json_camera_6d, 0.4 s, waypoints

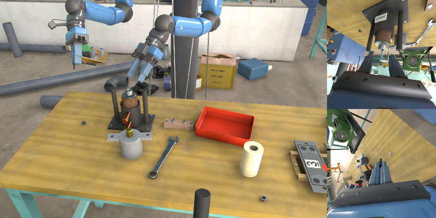R -336 -184 1022, 7 99 -11, -67 13 73, 5. L -103 -122 981, -48 88 -6, 75 37 -55, 45. Base. Camera 662, -2 -81 -58
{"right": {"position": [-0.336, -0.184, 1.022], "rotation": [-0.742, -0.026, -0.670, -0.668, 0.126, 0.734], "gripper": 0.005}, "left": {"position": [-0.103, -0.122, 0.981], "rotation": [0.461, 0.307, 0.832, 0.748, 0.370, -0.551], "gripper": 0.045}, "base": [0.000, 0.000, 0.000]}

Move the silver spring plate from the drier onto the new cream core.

{"right": {"position": [-0.336, -0.185, 1.023], "rotation": [-0.742, -0.026, -0.670, -0.667, 0.127, 0.734], "gripper": 0.000}, "left": {"position": [-0.131, -0.069, 0.978], "rotation": [0.459, 0.306, 0.834, 0.749, 0.372, -0.548], "gripper": 0.045}, "base": [0.000, 0.000, -0.001]}
